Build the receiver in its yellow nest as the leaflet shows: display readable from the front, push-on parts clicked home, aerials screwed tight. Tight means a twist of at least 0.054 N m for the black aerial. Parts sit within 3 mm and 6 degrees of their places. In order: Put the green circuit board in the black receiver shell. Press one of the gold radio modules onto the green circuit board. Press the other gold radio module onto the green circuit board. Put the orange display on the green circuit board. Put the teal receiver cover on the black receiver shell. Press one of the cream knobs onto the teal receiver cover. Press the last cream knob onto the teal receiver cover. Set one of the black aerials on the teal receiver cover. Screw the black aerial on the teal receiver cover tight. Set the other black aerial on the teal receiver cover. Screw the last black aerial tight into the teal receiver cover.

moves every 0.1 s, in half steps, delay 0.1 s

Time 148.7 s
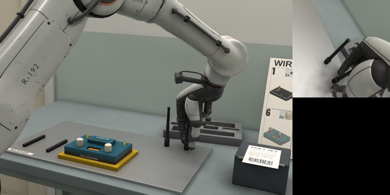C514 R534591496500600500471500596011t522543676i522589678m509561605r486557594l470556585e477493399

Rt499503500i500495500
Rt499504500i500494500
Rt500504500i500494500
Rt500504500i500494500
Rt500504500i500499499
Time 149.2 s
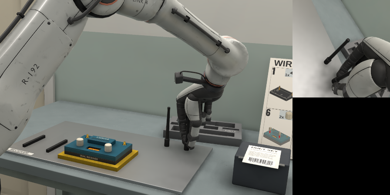C514 R534591496500600500471500596002t521548676i522582679m509561605r486557594l470556585e477493399

Rt500504500i500500499
Rt500504499i501492498r500500499l500500499
Rt501509497i502486496m500500496r500500496l501500496
Rt502514495i504480494
Rt502515495i503482494m500500495r500500496l501501496
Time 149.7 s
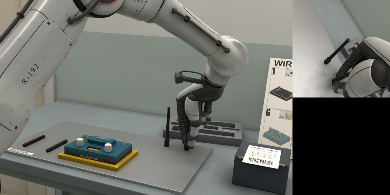C514 R534591496500600500471500596000t521550676i523580678m509562602r486557591l470556582e477493399

Rt502516495m500500495r500500496l501501496
Rr500500496
Rm500500496r500501496l501501497
Rm500500496r500501496l500501497
hold
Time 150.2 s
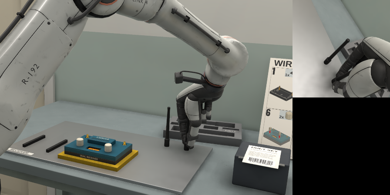C514 R534591496500600500471500596000t521550676i523580678m509562596r486558585l470557576e477493399

R498492496m500500496r499501496l500501497
R498484496m500500496l500501497
R499472497
R499460497m500501497r500502498l500501498
R498436499500488500500
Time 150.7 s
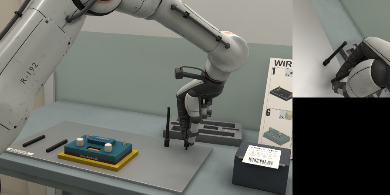C514 R534586495500600500471500596000t521550676i523579678m509563591r486559580l469559573e476492398

R500414500500472500500
R495402497500458500500
R483402494499448502500
R455426486499444502500
R427462478496444502500
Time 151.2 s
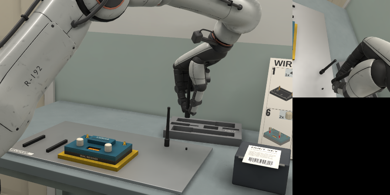C514 R530563494501600501437500577001t521550676i523579678m509564590r486560580l469559572e479495400

R408500473496444502500
R405528471496444502500
R409542472496446502500
R412544471498446503500
R420540473498452503500
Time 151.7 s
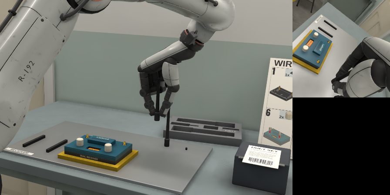C514 R506570487502600501407502536001t521550676i523579678m509564590r486560580l469559572e471491401

R428536476496456502500
R441530482496464502500
R451526484498472503500
R464522487498480503500
R471518489498488503500
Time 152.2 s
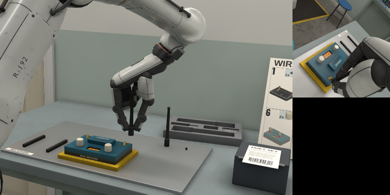C514 R491578482501600500400501506001t521550676i523579678m509564590r486560580l469559572e466489403

R483512494
R490508496
R497502498500500500500
hold
hold
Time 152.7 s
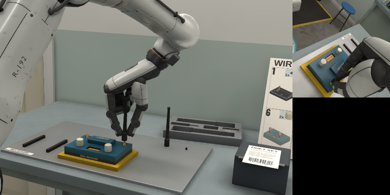C514 R489580481501600499400501504001t521550676i523579678m509564590r486560580l469559572e465489403

R500504500
R500508500
R500508500
R501506498
R499504497
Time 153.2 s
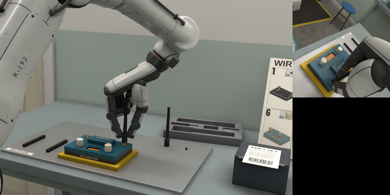C514 R489582482501600499400501504001t521550676i523579678m509564590r486560580l469559572e466490404

R499504497
R498504499
hold
R499504497
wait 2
R501504498500528500500t502517494m500501499r499501499
R501504498502558501500
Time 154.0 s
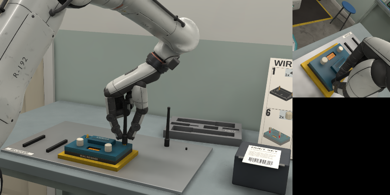C514 R489583482501600499401501512001t521550676i523579678m509564589r486560579l469559572e465489402

R502506497502582501500
R502506497503596499500
R503506495504602498500
R501506494502602497500
R501506494502590497500
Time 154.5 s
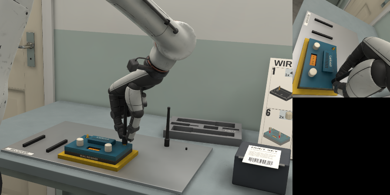C514 R490583482499600499445501584001t521549676i523579678m509565589r485561579l469559572e454478384

R500506493504578498500
R499506494502570497500
R499508494501564498500
R497508493499556497500
R497508493499550497500
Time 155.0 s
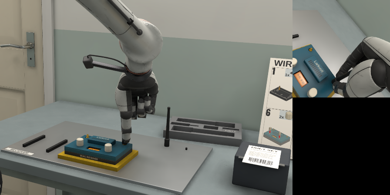C514 R491582481499600500507500600001t521550676i523579678m509565589r485561579l469559572e442473371

R497508493499542497500
R497508493499536497500
R499508494499532497500
R499508494498532499500
R499508494498532499500
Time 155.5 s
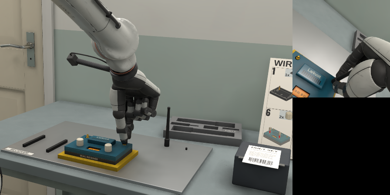C514 R491582481499600501540500592001t521550676i523579678m509565589r485561579l469559572e438473366

R499508494498532499500
R499508494498534499500
R499508494498536499500
R499508494497536498500
R499506494497542498500
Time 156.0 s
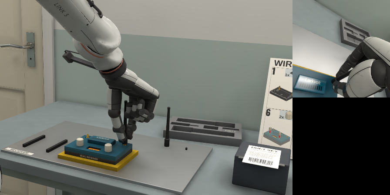C514 R490582480499600501567500574001t521550676i523579678m509565589r485561579l469559572e437473366

R499506494498554499500
R500506496498560499500
R499504497499562497500
R498504496498574499500
R499504497498588499500
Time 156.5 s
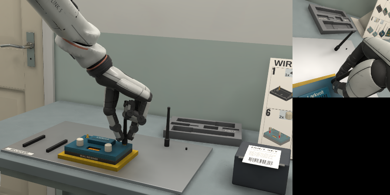C514 R490583480499600502597500525001t522550676i523579678m509565589r485561579l469559572e438474374

R498504499497596498500
R497504501497602498500
R497504501497606501500
R499502502499608502500t504517495
R498502503499610502500
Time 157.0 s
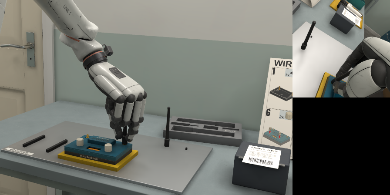C514 R489583480501600501576500435001t521549676i523579678m509565589r485561579l469559572e443483401

R500504504497610501500
R500504504499610502500
R502504504501610503500
R502504504501610503500
R505504503501612503500
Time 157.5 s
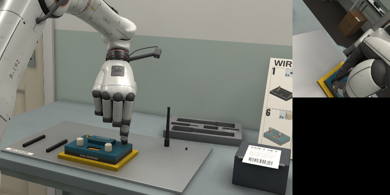C514 R489583480501600500482500402001t521550676i523580679m509565589r485561579l469559572e456497418

R505504503501602503500
R504502500502586501500
R506502499502560501500t502509498i502489497
R506502499503528502500t500501500i500499500
Rt500499500i500501500
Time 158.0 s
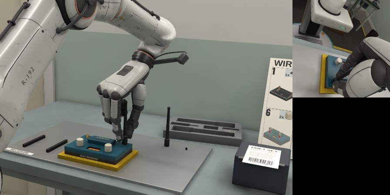C514 R489583481500600499425499434001t521550676i523581679m509565589r485561579l469559572e464499417

Rt500498500i500501500
Rt500497500i500501499
Rt500497500i500501499
Rt500499500
Rt500502500
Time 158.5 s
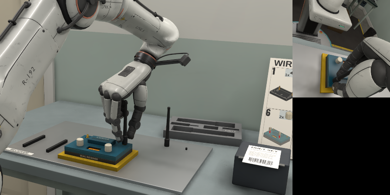C514 R489584481500600500425500434005t521548676i522585679m509565589r485561579l469559572e465499417

Rr501500500l499500500
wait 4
Ri499499500r499500500l501500500
R498494499498488496500
R497484498492462490500i499498500
R496482500490432489500i500498499
R494486499494408491500
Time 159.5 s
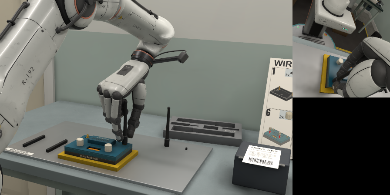C514 R489582481504600498440501420004t521549676i522584679m509564589r486561579l468559572e460499419

R496492495497394493500i500500499
R500496493498390496500i500501501
R501498494497390498500i499502501m500499503r500499502l501499502
R501498494498390499500t500499500i499503500m500496506r500496505l502497504
R501496494498388499500i500501499m500498510r500497509l502497508
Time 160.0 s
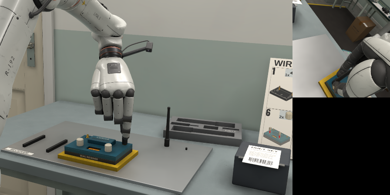C514 R489581480507600503534500406004t521549676i522585679m509564590r486560580l468559573e445487408

R501496494499392497500m499499506r501499506l500499505
R501498494501394498500t500499501m499500503r501500503l500499503
R503498495500398500500m499502505r500500503l500500502
R503498495500400500500l501500502
R502498497502400501500i501499500m499502505r499500503l501500502
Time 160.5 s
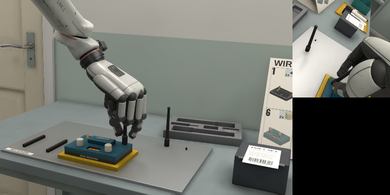C514 R490581480501600507597500478005t521548677i522586678m508562600r486557589l469556580e439475381

R502498497503404499500m499500503r500500503l501500502
R502498497503422499500r500500503l500500502
R499498497502442501500m500499502r500500503l500500503
R500498500502452501500m500499502
R501498498503456499500
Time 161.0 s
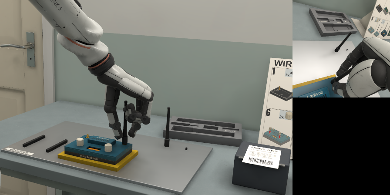C514 R490581480495600506587501549005t521548677i524585678m508562605r486557593l469556584e437473366

R501498498502456501500
R501498498502460501500
R503498499503464502500
R501500498503468502500
R500498500502468501500
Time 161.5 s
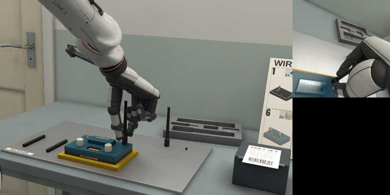C514 R490580480493600505563501578005t521547677i524585678m508562606r486557594l469556584e437473363

R500498500502468501500
R502498501502468501500
R500500500501466503500
R500498500501464503500
R502498501502462501500
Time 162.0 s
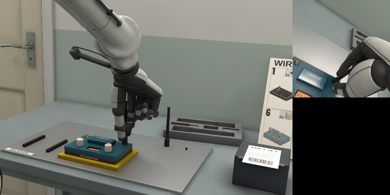C514 R490581480492600502536501593005t521547677i524585678m508562606r486557594l469556584e439473366

R500498500502456501500
R499498502501450503500
R501498503501442503500
R502500501501432503500
R500500500501426503500
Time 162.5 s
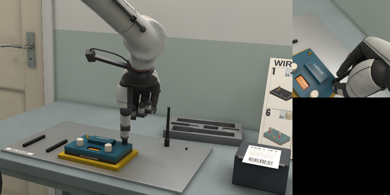C514 R490580481492600499489500599005t521548677i524585678m508562606r486557594l469556584e447475376

R500500500501416503500
R500498500498402503500
R500500500496396502500
R499500502496396502500
R497498501496406502500t500506500i500496500
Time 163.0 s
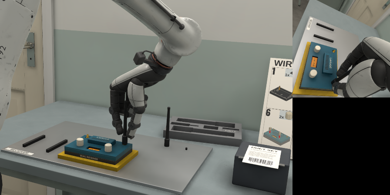C514 R490580481497600494416500555005t521548677i524585678m508562606r486557594l469556584e463485396

R498498499496418502500
R499500497494442501500t500506500i500495500
R499500497494474501500t500506500i500495500
Rt500503499i500497499
Rt501510497i501492497m501500497r500500497l501500498
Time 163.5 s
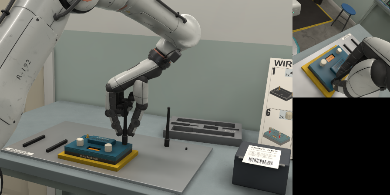C514 R490580481499600492400500504000t521553678i523581679m508562606r486557594l469556584e467492407

Rt502516494i502486494m501499495r500500496l501501496
Rt502518494i502484494m501500495r500500496
Rt502518494i502483494m501500495r500500496l501501496
Rm500500495r500500496l501501497
R498500496r500500496l501501497
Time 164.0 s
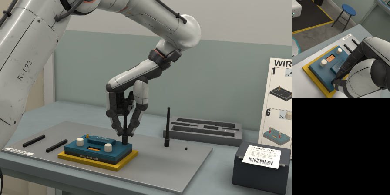C514 R490580481499600491400500505000t521555677i523580678m509562599r486557589l470557579e467493407

Rm500500496r500501496l500501497
Rm500500496r500501496l500500497
R499500497m500500496r500501496l500501497
R499500497500502500500m500500496r499501496l500501497
R499500497500524500500
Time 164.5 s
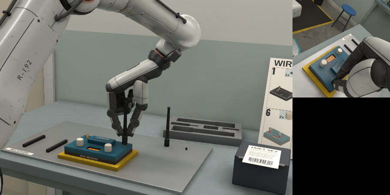C514 R490580481499600491400500505000t520554677i523580678m509562593r486558582l470559574e467492407

R500502496500552500500m500501497r499502498l500501498
R501502494501578498500
R501502494501596498500
R499502494501604498500t505518494m500501499r500502499
R499502494504606498500
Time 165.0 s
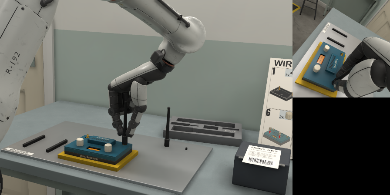C514 R490580481494599491423501564000t519555677i523579678m509563590r485560580l469560572e460481390

R500504493504598498500
R498504492504588498500
R497504493502580497500
R496504495502570497500
R496504495500560496500
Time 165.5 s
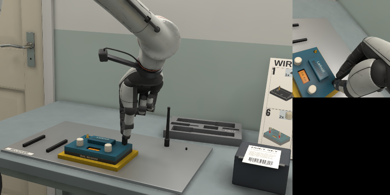C514 R490580480490599499497501600000t519555677i523580678m509564589r486561579l469560572e444474372

R496504495499552497500
R496506495499544497500
R498506496499540497500
R498506496499536497500
R498506496499532497500
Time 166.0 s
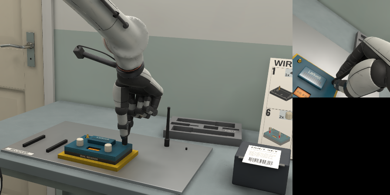C514 R490580480491600504540500592000t519555676i523580678m509564589r486561579l469560572e438473365

R498506496498532499500
R499506494498532499500
R499506494498532499500
R498504496498532499500
R498504496498536499500
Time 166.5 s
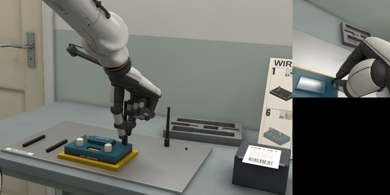C514 R490580480493600506565500576000t520555677i523580678m509564589r486561579l469560572e436473363

R499504497499540497500
R499504497499544497500
R499504497498546499500
R499504497498546499500
R499502497498554499500
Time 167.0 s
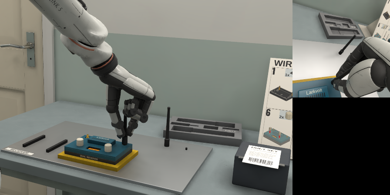C514 R489580480495600509589500545000t521555677i523580678m509564589r486561579l469560572e437473366

R499502497498574499500
R498502499498592499500
R499500502498598499500
R499500502498600499500
R499500502498602499500
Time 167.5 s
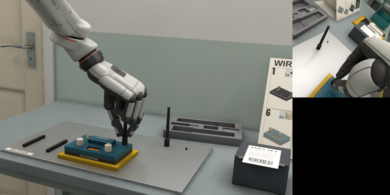C514 R489580480502599510595501470000t521554677i523579678m509564589r486561579l469560572e440477387

R499500502497604501500
R498500503497608501500
R500500504499610502500
R501502503499612502500
R501500503500612500500
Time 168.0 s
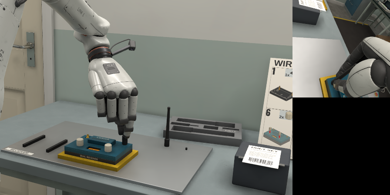C514 R489580480509600503526500403000t520554677i523579678m509564589r486561579l469560572e449491414

R501500503500612500500
R503500502502610501500
R504500500501596503500
R503500499502576504500t503516495i502486495
R501500498503546502500t502507498i501494498
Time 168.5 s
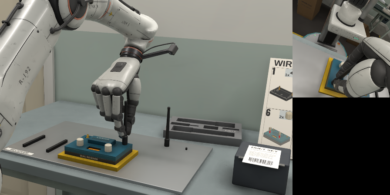C514 R489581481507599493435500424000t520554677i523579678m509564589r486561579l469560572e462500419

R501500498502518501500t500499500i500501500
hold
Rt501499500i500502500
Rt500498500i499502500
R499498497t500495500i499505500m500500501r500500501l500500501
